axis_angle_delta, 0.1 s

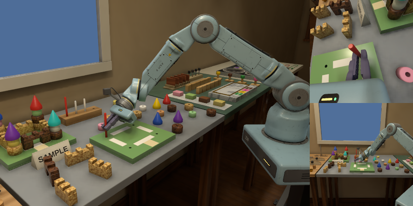R 746 52 61, 61 60 -52, 70 -71 1, 6. Camera 609 892 439, -4 -94 -33, -100 4 1

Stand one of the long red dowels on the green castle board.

position: 0.1 0.1 -0.7; rotation: -0.55 0.83 0.03 0.6; gripper: 0.0
